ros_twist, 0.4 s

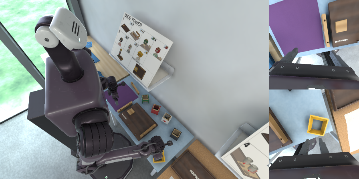R 328 -247 112, -1 1 -100, 0 -100 -1, 32. L 209 244 115, 0 0 -100, 0 -100 0, 110. Base. Camera 151 -409 1089, 20 56 -80, 94 -34 -1

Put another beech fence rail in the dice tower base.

right_twist: {linear: {x: -0.003, y: 0.000, z: 0.001}, angular: {x: 0.01, y: 0.00, z: 0.00}}
right_gripper: {position: 0.032}
left_twist: {linear: {x: -0.003, y: 0.000, z: 0.001}, angular: {x: 0.01, y: 0.00, z: 0.00}}
left_gripper: {position: 0.110}
cmd_vel: {linear: {x: 0.035, y: -0.016}, angular: {z: -0.104}}
